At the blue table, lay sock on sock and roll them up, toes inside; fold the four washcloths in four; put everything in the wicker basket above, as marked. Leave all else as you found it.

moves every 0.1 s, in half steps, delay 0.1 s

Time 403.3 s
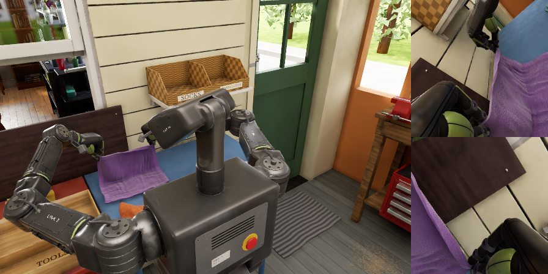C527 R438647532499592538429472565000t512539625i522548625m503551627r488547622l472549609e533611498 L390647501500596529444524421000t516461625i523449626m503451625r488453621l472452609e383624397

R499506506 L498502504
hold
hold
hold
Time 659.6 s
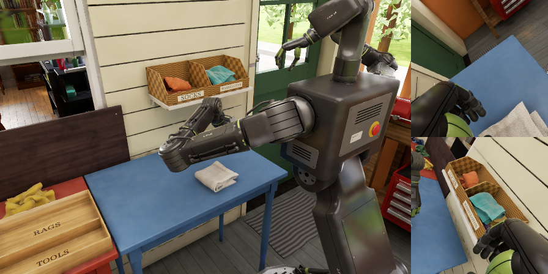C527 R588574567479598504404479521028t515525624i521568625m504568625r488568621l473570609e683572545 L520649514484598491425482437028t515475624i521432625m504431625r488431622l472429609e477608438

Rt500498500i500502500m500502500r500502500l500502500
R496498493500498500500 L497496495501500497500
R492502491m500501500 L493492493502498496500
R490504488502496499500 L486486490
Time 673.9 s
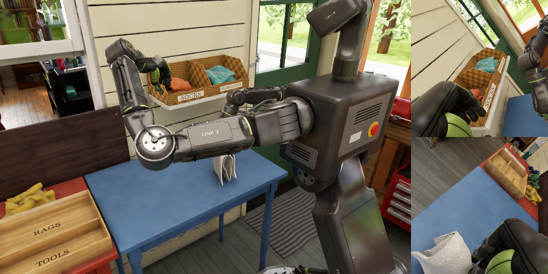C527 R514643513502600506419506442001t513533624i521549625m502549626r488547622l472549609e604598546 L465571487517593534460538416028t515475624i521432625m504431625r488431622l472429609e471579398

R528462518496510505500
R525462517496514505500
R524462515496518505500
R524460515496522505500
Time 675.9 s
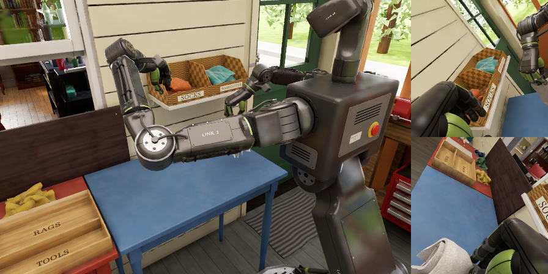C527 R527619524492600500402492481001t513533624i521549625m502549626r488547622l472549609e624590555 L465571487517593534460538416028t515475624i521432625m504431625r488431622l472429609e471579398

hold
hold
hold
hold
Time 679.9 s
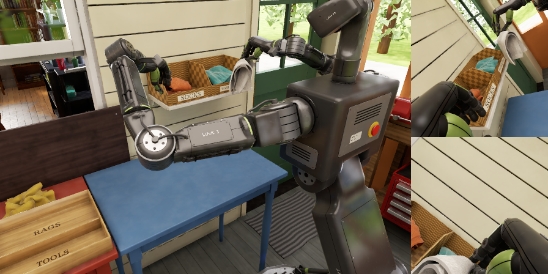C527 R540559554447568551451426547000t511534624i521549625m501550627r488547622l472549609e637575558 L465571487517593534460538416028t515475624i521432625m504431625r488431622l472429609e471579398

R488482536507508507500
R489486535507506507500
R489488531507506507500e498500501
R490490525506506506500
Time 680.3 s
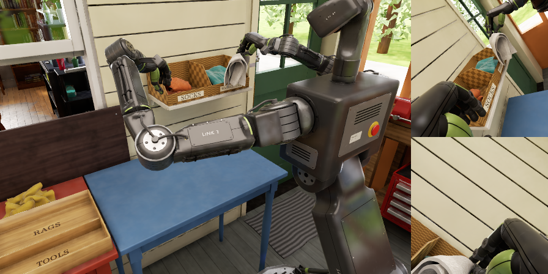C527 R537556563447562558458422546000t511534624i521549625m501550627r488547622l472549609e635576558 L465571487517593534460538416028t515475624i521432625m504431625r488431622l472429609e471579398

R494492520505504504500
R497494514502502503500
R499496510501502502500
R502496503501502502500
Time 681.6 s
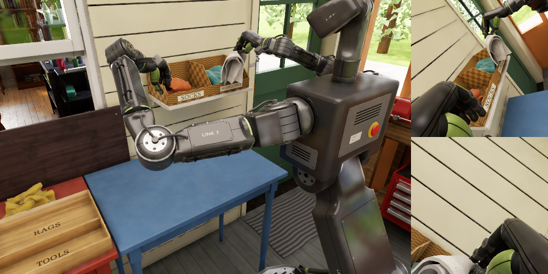C527 R535555567447559561462419545000t511534624i521549625m501550627r488547622l472549609e634576558 L465571487517593534460538416028t515475624i521432625m504431625r488431622l472429609e471579398

hold
hold
hold
hold
R501498502
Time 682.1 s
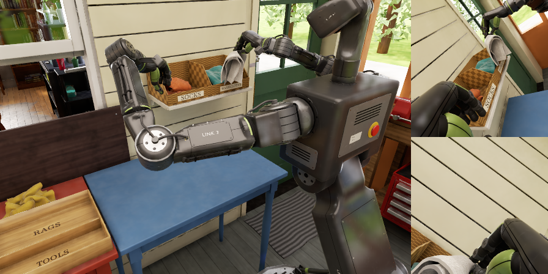C527 R535555567447559561462419545000t511534624i521549625m501550627r488547622l472549609e634576558 L465571487517593534460538416028t515475624i521432625m504431625r488431622l472429609e471579398

R499498506
R496498509499500498500
R494496513496500498500
R489496516496500498500
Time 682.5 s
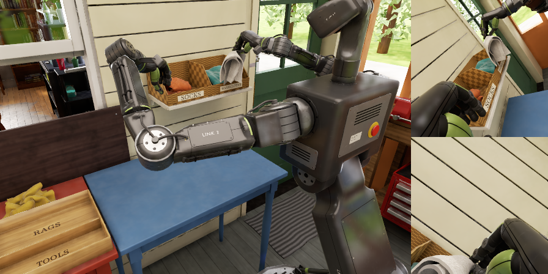C527 R533555569448560561461420545000t511534624i521549625m501550627r488547622l472549609e633576558 L465571487517593534460538416028t515475624i521432625m504431625r488431622l472429609e471579398

R487498520496500498500
R485500524496500498500
R482500528495500496500
R481500529495500496500
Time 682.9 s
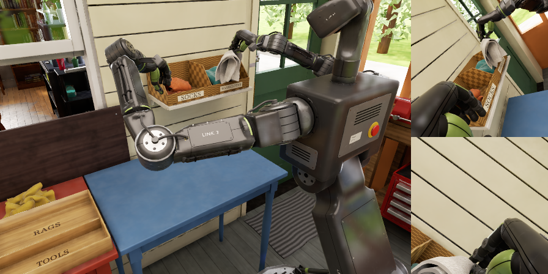C527 R529555574449563559459422548000t511534624i521549625m501550627r488547622l472549609e631575558 L465571487517593534460538416028t515475624i521432625m504431625r488431622l472429609e471579398

R481500529495500496500e486490497
R481502529494500494500
R482500531492500495500
R482502528491500494500
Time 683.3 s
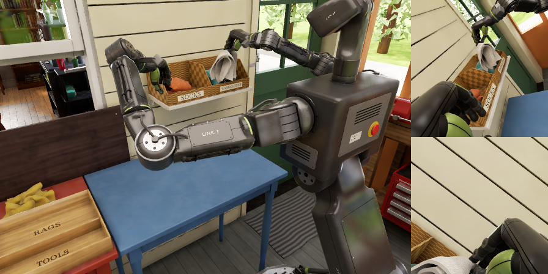C527 R524556581452568555455427552000t511534624i521549625m501550627r488547622l472549609e628573558 L465571487517593534460538416028t515475624i521432625m504431625r488431622l472429609e471579398

R482504528490500492500
R481506529490500492500
R481506529491500494500
R482508528493500493500
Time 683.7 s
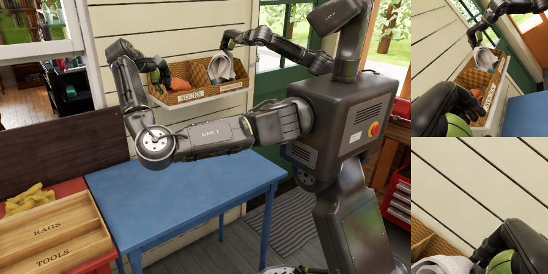C527 R519558587456575550451434557000t511534624i521548625m501550627r488547622l472549609e623572557 L465571487517593534460538416028t515475624i521432625m504431625r488431622l472429609e471579398

R481508526492500491500
R482510528490500492500
R481510526490500492500
R483512525489500490500e469482489
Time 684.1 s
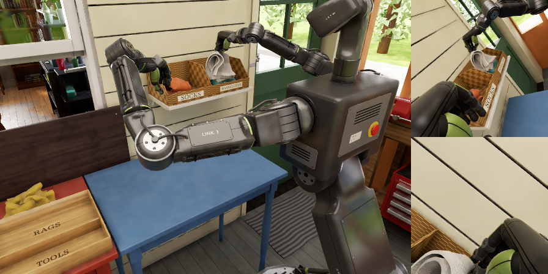C527 R514561594462582543446442562000t511534624i521548625m501550627r488547622l472549609e615569555 L465571487517593534460538416028t515475624i521432625m504431625r488431622l472429609e471579398

R483512525489500490500e468480487
R486512523490500492500
R489514519490502492500
R491510515492502495500
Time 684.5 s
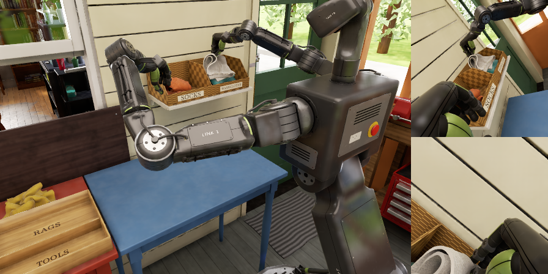C527 R510565598468587537443451566000t511534624i521548625m501550627r488547622l472549609e611566553 L465571487517593534460538416028t515475624i521432625m504431625r488431622l472429609e471579398

R493508512495500496500
R498506508496500498500
R500502504496500498500
R503500501499500498500
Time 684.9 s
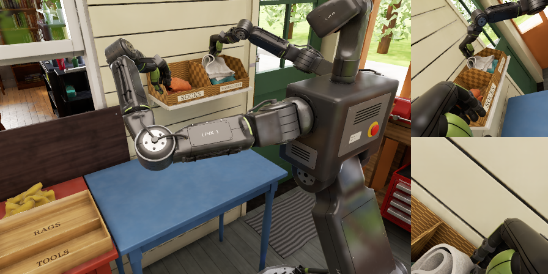C527 R508567601471590533441455568000t511534624i521548625m501550627r488547622l472549609e606565551 L465571487517593534460538416028t515475624i521432625m504431625r488431622l472429609e471579398

hold
R504498500
hold
hold
R501500502497500499500
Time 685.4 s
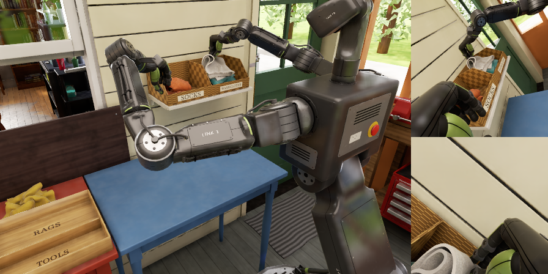C527 R508567601471590533441456568000t511534624i521548625m501550627r488547622l472549609e606565550 L465571487517593534460538416028t515475624i521432625m504431625r488431622l472429609e471579398

R500504507494498499500
R498506511492496498500
R498508515488494496500
R496510517486494497500
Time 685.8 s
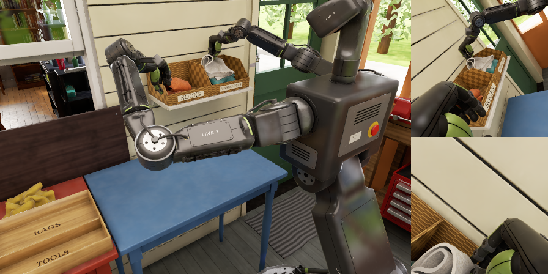C527 R507569603472592528439461569000t511534624i521548625m501550627r488547622l472549609e604564549 L465571487517593534460538416028t515475624i521432625m504431625r488431622l472429609e471579398

R497512514487494499500
R498514511489494498500
R500514512491496496500
R502512506492498498500
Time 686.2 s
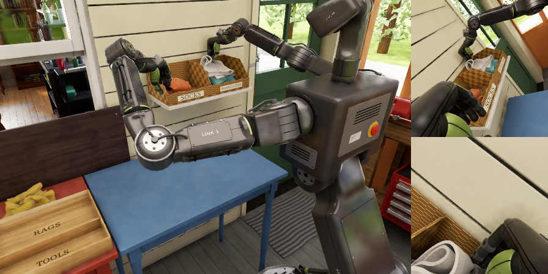C527 R506573606474595517434470569000t511534624i521548625m501550627r488547622l472549609e596561545 L465571487517593534460538416028t515475624i521432625m504431625r488431622l472429609e471579398

R502508503494498499500
hold
hold
hold
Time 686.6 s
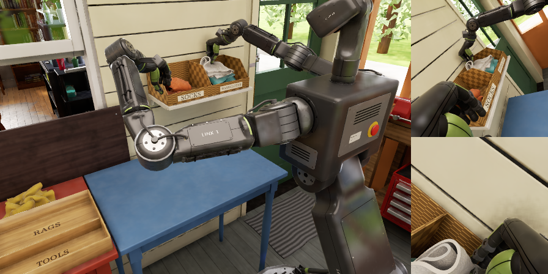C527 R505575607474596514433472569000t511533624i521548625m501550627r488547622l472549609e594560543 L465571487517593534460538416028t515475624i521432625m504431625r488431622l472429609e471579398

R506500498
hold
R507502496
R508500495
hold
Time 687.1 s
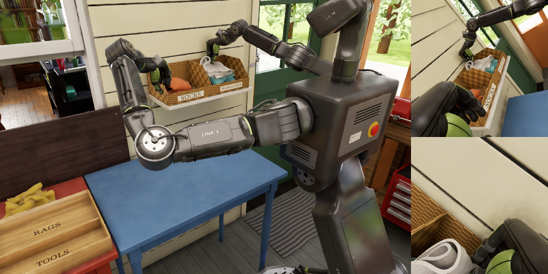C527 R505575607474596514433472569000t511533624i521548625m501550627r488547622l472549609e595561543 L465571487517593534460538416028t515475624i521432625m504431625r488431622l472429609e471579398

hold
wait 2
R505496497t506525490i498490495m503494495r500505501l499504501
R505494497t505508497i500506500m502507498r500510500l499510501
R507492496502500499500t504493500i500516501m502518501r499519500l499516501
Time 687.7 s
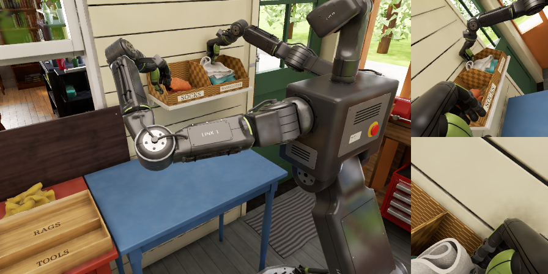C527 R506575606475596514433472569001t511534624i520549625m503552627r487550622l472552610e595561544 L465571487517593534460538416028t515475624i521432625m504431625r488431622l472429609e471579398

R506492494t504490501i501518500m501512499r500514500l501516500
R507492496t503488501i500516499m501511499r501508500l501510499
R505492497503500501500t500495501i500507500m500504499r501505500l501506499
R505494497t500499500i500501500
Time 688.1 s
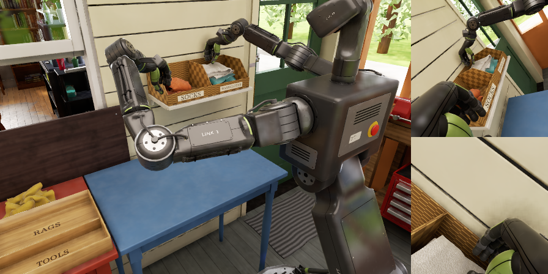C527 R506574606475596515433472569026t515526624i521568625m504566626r488565622l472568610e595561544 L465571487517593534460538416028t515475624i521432625m504431625r488431622l472429609e471579398

hold
hold
Ri500499500
hold
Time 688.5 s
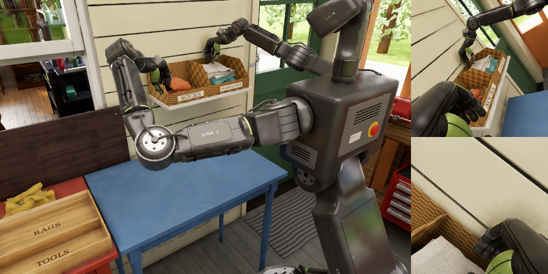C527 R506573606475596516433471569029t515525624i521569625m504569626r488569622l472571609e596561544 L465571487517593534460538416028t515475624i521432625m504431625r488431622l472429609e471579398

hold
hold
R505496497
R505494497
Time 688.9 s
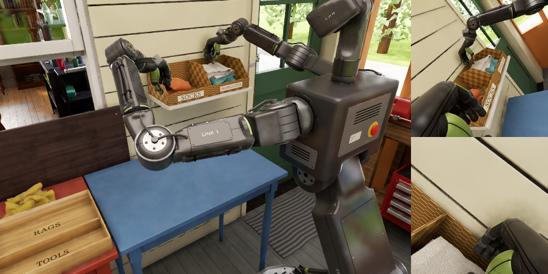C527 R506573606475596516433471569028t515525624i521568625m504569626r488569622l472571609e596561544 L465571487517593534460538416028t515475624i521432625m504431625r488431622l472429609e471579398

hold
hold
hold
R505492497
R505486497503502501500
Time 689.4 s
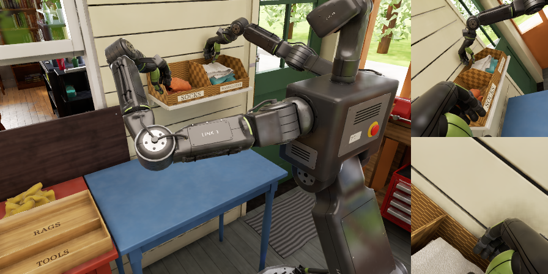C527 R506573606475596516433471569028t515525624i521568625m504569626r488569622l472571609e596560544 L465571487517593534460538416028t515475624i521432625m504431625r488431622l472429609e471579398

R507478496506502501500
R508472495507500503500
R513466491507500503500
R520464490509498504500
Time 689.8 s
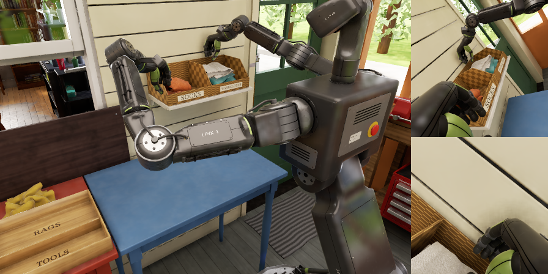C527 R506569605474595519434468568028t515525624i521568625m504569626r488569622l472571609e597559545 L465571487517593534460538416028t515475624i521432625m504431625r488431622l472429609e471579398

R527464483509492504500
R536468479508488505500e550506527
R547474473508488505500
R551478468508488505500
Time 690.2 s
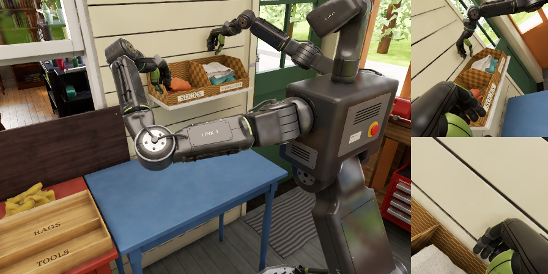C527 R511561603470592524432462563028t515525624i521568625m504569626r488569622l472571609e606560550 L465571487517593534460538416028t515475624i521432625m504431625r488431622l472429609e471579398

R551486468506486506500
R549494469506484506500 L503498498500498500500
R547498470506484506500
R548500472506486506500
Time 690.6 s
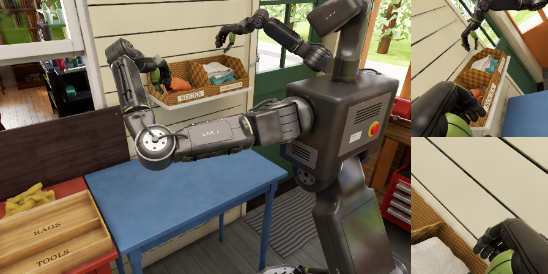C527 R521558596464589526428455553028t515525624i521568625m504569626r488569622l472571609e620565556 L465571487517593534461538416028t515475624i521432625m504431625r488431622l472429609e471579398

R548502472505486504500
R548502472505484504500
R548504472505484504500e555518505
R548508472505486504500
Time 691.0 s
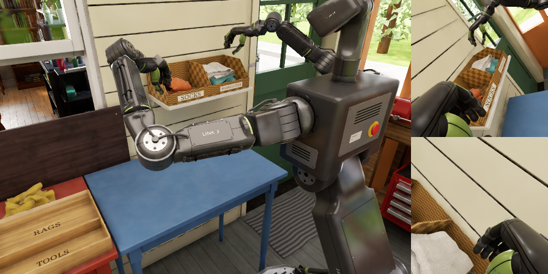C527 R531558590458587527424450543028t515525624i521568625m504569626r488569622l472571609e632571558 L465571487517593534461538416028t515475624i521432625m504431625r488431622l472429609e471579397

R547512473505486504500
R543512475503486505500
R538510481503490505500
R531510485504492502500
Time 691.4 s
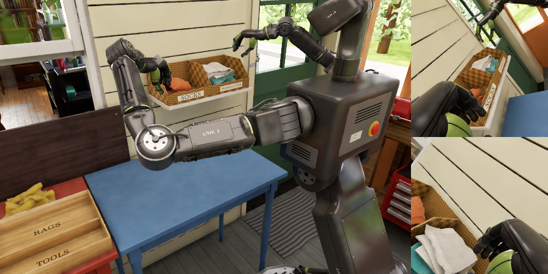C527 R541561584452584525422445532028t515525624i521568625m504569626r488569622l472571609e647577558 L465571487517593534461538416028t515475624i521432625m504431625r488431622l472429609e471579397

R523508488501494502500
R516504492501496502500
R508502495
hold
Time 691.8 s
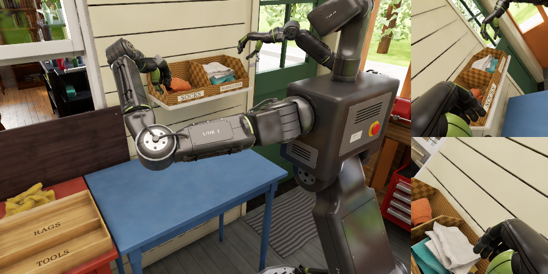C527 R545563582450583525422444528028t515525624i521568625m504569626r488569622l472571609e651579557 L465571487517593534461538416028t515475624i521432625m504431625r488431622l472429609e471579397

hold
hold
hold
R503498501
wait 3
R501498497501502502500
R500500496502504503500
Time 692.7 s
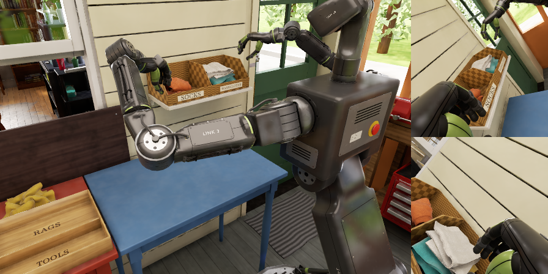C527 R545563582450583525422444528028t515525624i521568625m504569626r488569622l472571609e651579557 L465571487517593534461538416028t515475624i521432625m504431625r488431622l472429609e471579397

R496506493502508506500
R493508493504514510500
R491510489505516511500
R487510487506518513500
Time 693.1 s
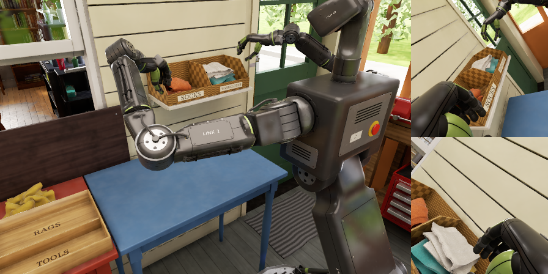C527 R543564581448580530426440531028t515525624i521568625m504569626r488569622l472571609e651581557 L465571487517593534461538416028t515475624i521432625m504431625r488431622l472429609e471579397

R487512487506520513500
R487514487506518513500
R486516490507518515500
R487514491507520515500
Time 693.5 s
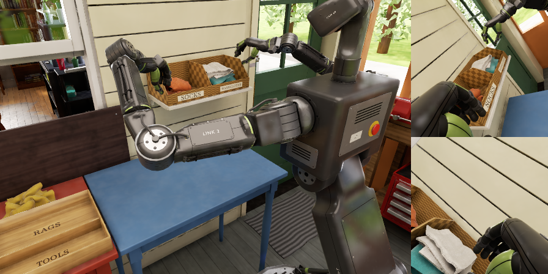C527 R540566579445573540437432538028t515525624i521568625m504569626r488569622l472571609e648586557 L465571487517593534461538416028t515475624i521432625m504431625r488431622l472429609e471579397

R486514492506520513500e467528497
R484516494506520510500e465526497
R481518500506522510500e459526495
R480516506506522510500e455526493
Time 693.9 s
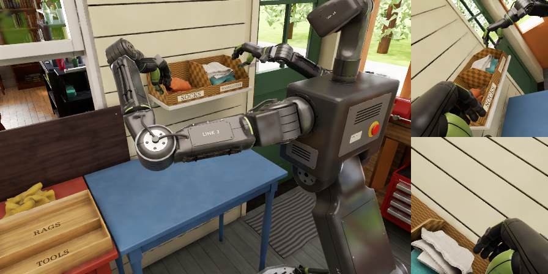C527 R536570578445566552451425543028t515525624i521568625m504569626r488569622l472571609e641593556 L465571487517593534461538416028t515475624i521432625m504431625r488431622l472429609e471579398

R479516508505520508500
R482514509506516506500
R488510508505512504500
R495506503502508503500
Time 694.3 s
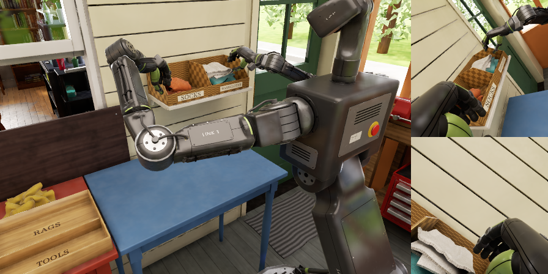C527 R531574580450560562462420546028t515525624i521568625m504569626r488569622l472571609e632598554 L465571487517593534461538416028t515475624i521432625m504431625r488431622l472429609e471579398

R500500500
hold
hold
R503498501
R501502502
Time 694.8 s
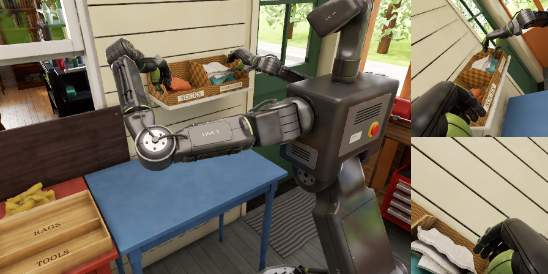C527 R530575580451559565465419547028t515525624i521568625m504569626r488569622l472571609e630600554 L465571487517593534461538416028t515475624i521432625m504431625r488431622l472429609e471579398

R500504504
R499506506503500501500
R499504506
R498502508501500502500
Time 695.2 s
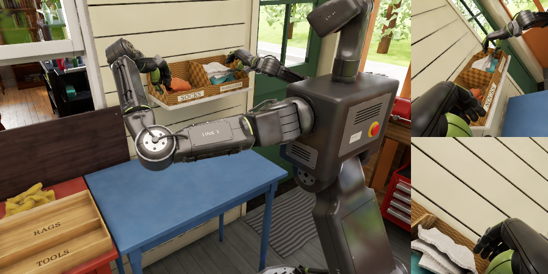C527 R529576582451558565465419546028t515525624i521568625m504569626r488569622l472571609e630600553 L465571487517593534461538416028t515475624i521432625m504431625r488431622l472429609e471579398

R496498509
R496498509
R496498509
R496498509
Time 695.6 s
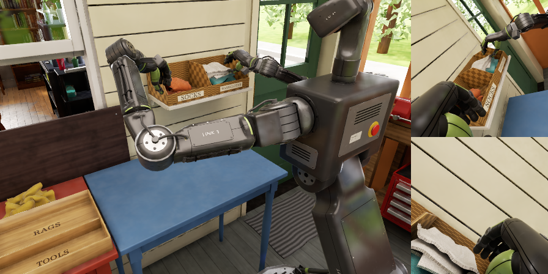C527 R528576584451558565465418546028t515525624i521568625m504569626r488569622l472571609e629601553 L465571487517593534461538416028t515475624i521432625m504431625r488431622l472429609e471579398

R496496509
R498496511
R496494509
R498494508
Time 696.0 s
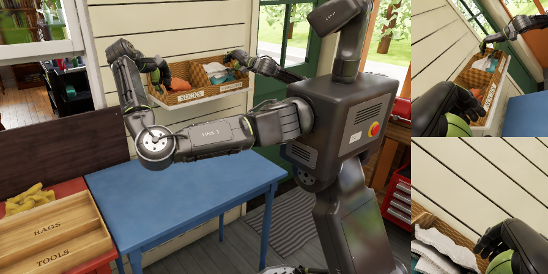C527 R526576586451558565465418546028t515525624i521568625m504569626r488569622l472571609e628600553 L465571487517593534461538416028t515475624i521432625m504431625r488431622l472429609e471579398

R500496504
R501496502
hold
hold
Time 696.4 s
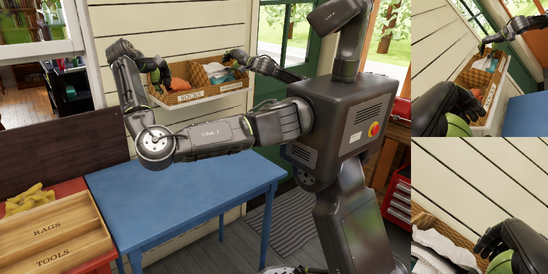C527 R525576587451558565465418546028t515525624i521568625m504569626r488569622l472571609e628600553 L465571487517593534461538416028t515475624i521432625m504431625r488431622l472429609e471579398

R504498500
hold
Rt500505500i500495500m500494500r500494500l500495500
hold
Ri500495500m500494500r500494500l500495500
Rt499504500i500495500m500494500r500494500l500495500
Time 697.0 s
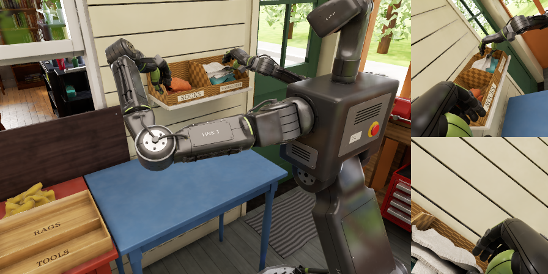C527 R525575587451558565465418546018t516529624i521563625m504563626r488563622l472566609e628600553 L465571487517593534461538416028t515475624i521432625m504431625r488431622l472429609e471579398

Rt499504500i500495500m500494500r500494500l500495500
Rt500504500i500495500m500494499r500494500l501495500
Rt500504500i500495500m500494499r500494500l501495500
Rt500504500i500495500m500495500r500494500l500495500
